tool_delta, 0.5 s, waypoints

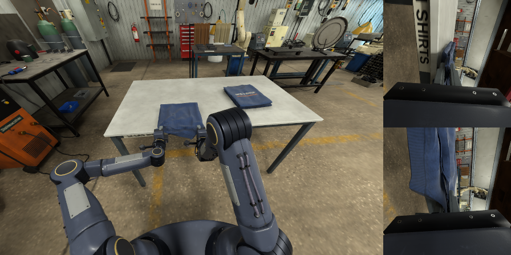R 45 544 580, -10 15 98, -1 -99 15, 8. L -182 534 559, -11 13 99, -2 -99 13, 10. Base. Camera 1357, 0 68 73, 100 0 0

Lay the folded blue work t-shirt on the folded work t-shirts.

R501502504516501499498 L501508520511500500498 B498500500
